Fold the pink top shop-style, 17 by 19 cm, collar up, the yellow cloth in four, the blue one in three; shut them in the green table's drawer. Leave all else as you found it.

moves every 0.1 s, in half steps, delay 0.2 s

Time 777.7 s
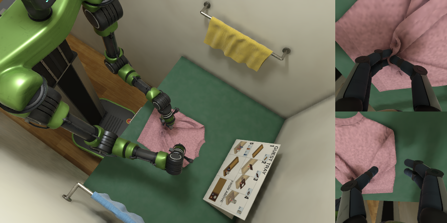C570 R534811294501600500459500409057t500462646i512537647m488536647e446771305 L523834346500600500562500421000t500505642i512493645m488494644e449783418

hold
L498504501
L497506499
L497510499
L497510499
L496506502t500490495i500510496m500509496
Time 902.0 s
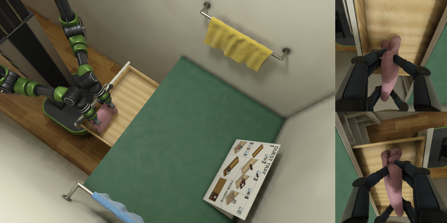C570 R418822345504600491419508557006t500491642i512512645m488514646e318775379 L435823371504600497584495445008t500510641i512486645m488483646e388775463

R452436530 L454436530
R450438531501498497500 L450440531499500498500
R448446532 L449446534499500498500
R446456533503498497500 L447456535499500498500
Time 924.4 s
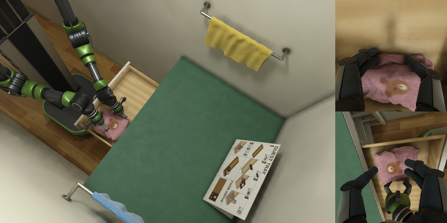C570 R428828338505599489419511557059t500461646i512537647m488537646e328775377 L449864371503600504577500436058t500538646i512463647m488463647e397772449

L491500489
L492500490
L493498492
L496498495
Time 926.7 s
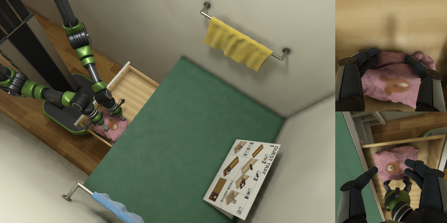C570 R428828338505599489419511557059t500461646i512537647m488537646e328775377 L447864368503600504577501436059t500539646i512463647m488463647e397772447

L516464528
L518462527499498498500
L516460517498496494500
L512458508497494493500
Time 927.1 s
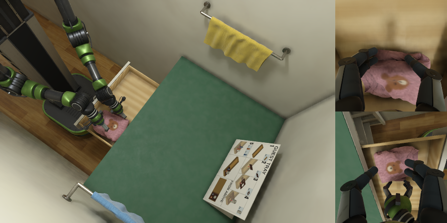C570 R428828338505599489419511557059t500461646i512537647m488537646e328775377 L448860370503600504577500436059t500539646i512463647m488463647e396773451

L511454500495492493500
L509452496495492493500
L507460497495492493500
L505470496
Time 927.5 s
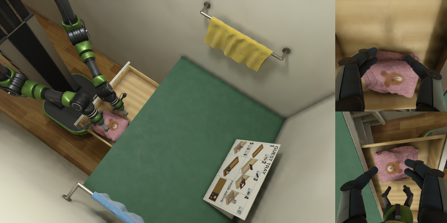C570 R428828338505599489419510557059t500461646i512537647m488537646e328775377 L451853373505600503579498438059t500539646i512463647m488463647e394774455

L503482497
hold
hold
hold
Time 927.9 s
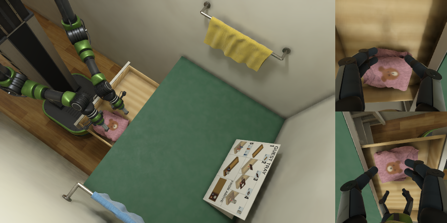C570 R428828338505599489419511557059t500461646i512537647m488537646e328775377 L452847372508600501581494441059t500539646i512463647m488463647e393774456

hold
R503502501 L499498498
R504508498 L499498492500498500500
R509516496 L498498484499498503500
R512524493501500502500 L498500473500498504500
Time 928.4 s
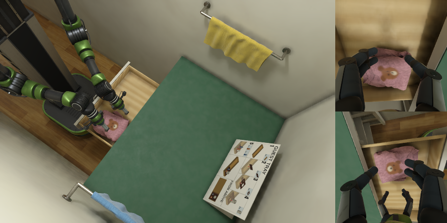C570 R428828338505599489419510557059t500461646i512537647m488537646e328775377 L453847371509600501581493442059t500539646i512463647m488463647e393774456

R518534491 L496502463500498506500
R521544487503500503500 L495504457499496507500
R521552487504500505500 L496504458499496509500
R521556487 L496506463499494509500
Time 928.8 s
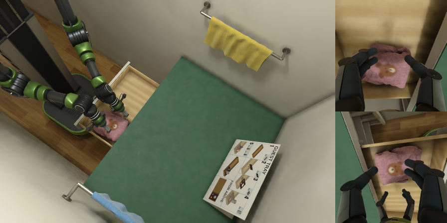C570 R431833337504599489419509557059t500461646i512537647m488537646e331775376 L452847366506600501582495443059t500539646i512463647m488463647e395773452

R518558491504500505500 L498510475499496509500
R512560493 L498516484
R509562494503498503500 L500528494500498504500
R505564496503498503500 L499540498
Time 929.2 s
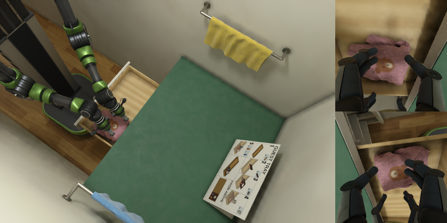C570 R434841335501600491418506557059t500461646i512537647m488537646e337775374 L452848361502600501583499445059t500539646i512463647m488463647e398771445

R504562498 L500546500
R502558499504498500500 L500546500
R500552500 L500538500
R500542500504498498500 L501532502
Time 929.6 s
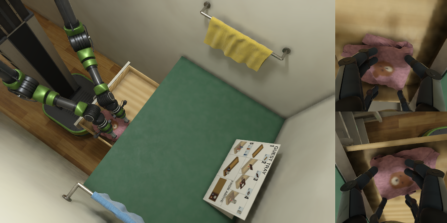C570 R435852334500600493418503557059t500461646i512537647m488537646e342774373 L452854360500600501584501446059t500539646i512463647m488463647e400770442

R498530501 L501522502
R498520501 L501514502
hold
hold
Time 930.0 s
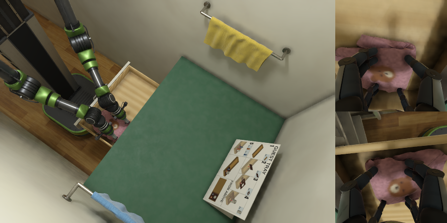C570 R436860334500600496417502556059t500461646i512537647m488537646e344773372 L452860360500600501584501446059t500539646i512463647m488463647e401768439

Lt500499499
L498500501
Rm500501500
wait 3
Lt500501501
hold
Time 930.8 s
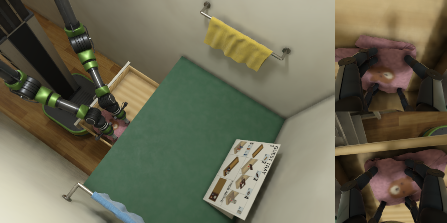C570 R436861334500600496417503556059t500461646i512537646m488537646e345773371 L452861360500600501584500445058t500538645i512463647m488463647e402768439

Rt500500499
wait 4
Rt500500501
Rm500501501
hold
R501502502 L499502503
R501506502 L499504503t500499500
R498508501m500501500 L498508501
R498508501 L498508501
R498506501m500500499
hold
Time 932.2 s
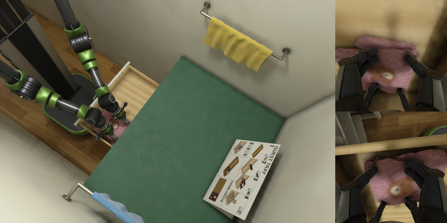C570 R436861334500600496417503556060t500461646i512538646m488538647e345773371 L452861360500600500584500446059t500539646i512463647m488463647e402768438

hold
hold
L501502502500500500500
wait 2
Lt500501500
hold
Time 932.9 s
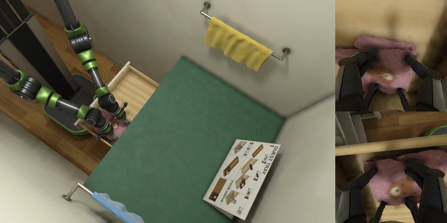C570 R436862334500600495417503556060t500461646i512538646m488538647e346773371 L452862360500600500584500446059t500539645i512463647m488463647e402768438

Rm500500501
hold
R498498501 L498496501
R498492501 L498492501
R496484502 L498482501
R497474503 L497472503
R497456503498502501500 L497452503
R495438504496502500500 L495436504
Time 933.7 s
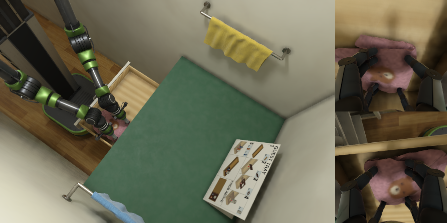C570 R436861334500600496417503556060t500461646i512538646m488538647e345773371 L452861360500600500584500446059t500539646i512463647m488463647e402768439

R491424506494502500500 L495420509499500498500
R487416510493502499500 L492416518
R486412512495502498500 L494412528498500496500
R480414515497502497500 L494414537498500496500
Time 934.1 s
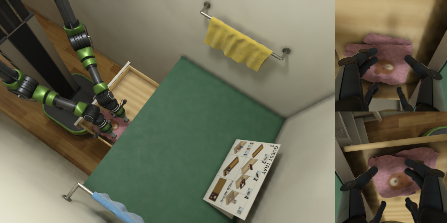C570 R435851334500600493418504557060t500461646i512538646m488538647e341774373 L452850360500600500584500446059t500539646i512463647m488463647e399770443

R476418516497502497500 L495420545
R476426516 L495428547499500498500
R479444513497500499500 L497446540499500498500
R485460510 L497462529
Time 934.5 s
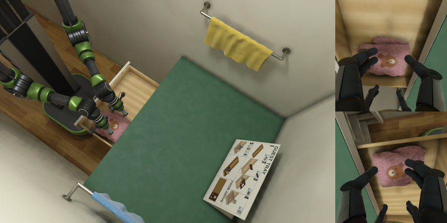C570 R432837337502600491419507558060t500461646i512538646m488538647e334775375 L451836366502600499584498446059t500539646i512463647m488463647e395773452

hold
hold
L499498503500500500500
hold
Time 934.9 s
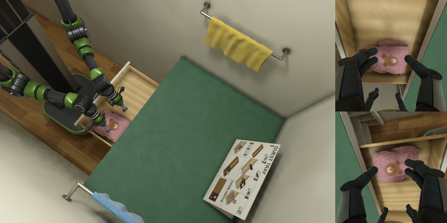C570 R430831338502599490418508557060t500461646i512538646m488538647e331775376 L451830371503600499584497446059t500539646i512463647m488463647e393774457

R498498501
Rt500499500i500501500 Li500499500m500499500
R498500501t500497500i500503500m500503499 Lt500503500i500497500m500496500
R496502502t500499500i500501500m500500499 L496502500t500501500i500499500m500499500
R494508502t500495500i500505500m500505500 L490506497t500505500i500494500m500494500
R491514504t500499500i500501500m500501500 L483510494t500501500i500499500m500499500
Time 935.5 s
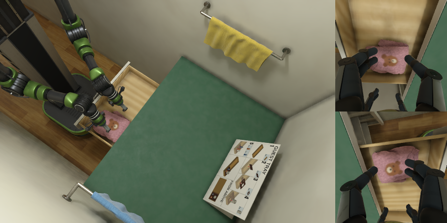C570 R429830338502599490418507557060t500461646i512538646m488538647e331775376 L451830371503600499584497446060t500539646i512462647m488463647e393774457

R489522505502498499500t500493500i500507500m500508500 L477516490500498500500t500507500i500492500m500493500
R485528506504498498500t500499500i500501500m500501500 L469524487t500501500i500499500m500499500
R483534507504498498500t500492500i500508500m500508500 L465530484500498500500t500508500i500492500m500492500
R481540506504498500500t500499500i500501500m500501500 L463536483500498500500t500501500i500499500m500499500
